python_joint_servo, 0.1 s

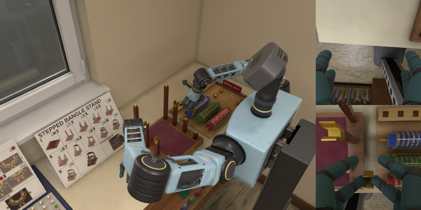R joints 70 57 -79 121 -116 85 -23, 457 -200 190, 25 -2 -97, -7 -100 1, 30, tips 19 -23 131, 19 23 131, -19 12 129, -19 -12 128. L joints -17 121 11 129 -71 66 -48, 368 300 256, 0 0 -100, 0 -100 0, 112, tips 19 66 131, 19 -66 131, -19 -66 131, -19 66 131. Torso joints 813. Base. Camera -126 751 1174, 48 -57 -66, -76 -65 0
right.servo_j([1.226, 1.000, -1.380, 2.109, -2.020, 1.480, -0.403])
right.gripper.move(0.030)
right.move_thumb(0.019, -0.023, 0.131)
right.move_index(0.019, 0.023, 0.131)
right.move_middle(-0.019, 0.012, 0.129)
right.move_ring(-0.019, -0.012, 0.128)
left.servo_j([-0.291, 2.105, 0.193, 2.248, -1.235, 1.157, -0.834])
left.gripper.move(0.112)
left.move_thumb(0.019, 0.066, 0.131)
left.move_index(0.019, -0.066, 0.131)
left.move_middle(-0.019, -0.066, 0.131)
left.move_ring(-0.019, 0.066, 0.131)
torso.move(0.813)
base.move(0.000, 0.000, 0.000)

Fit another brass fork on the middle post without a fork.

right.servo_j([1.220, 0.877, -1.396, 2.074, -2.060, 1.509, -0.324])
right.move_middle(-0.019, 0.002, 0.124)
right.move_ring(-0.019, -0.002, 0.124)
left.servo_j([-0.290, 2.103, 0.192, 2.248, -1.235, 1.157, -0.834])
